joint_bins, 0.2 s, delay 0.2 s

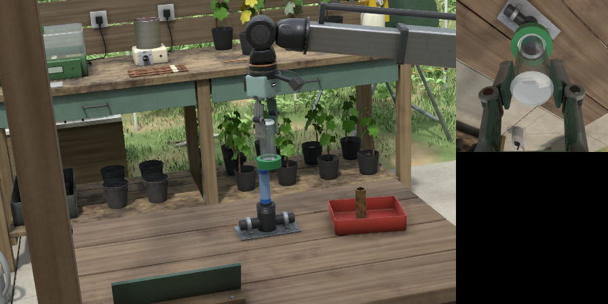R joints 1 98 180 180 0 -98 -147, 862 -10 262, 0 0 -100, 56 83 0, 37. Torso joints 702. Base. Camera 834 1680 770, 7 -95 -31, -100 -5 -7

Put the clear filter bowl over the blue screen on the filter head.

128 128 128 128 128 128 128 87 128 128 128 128
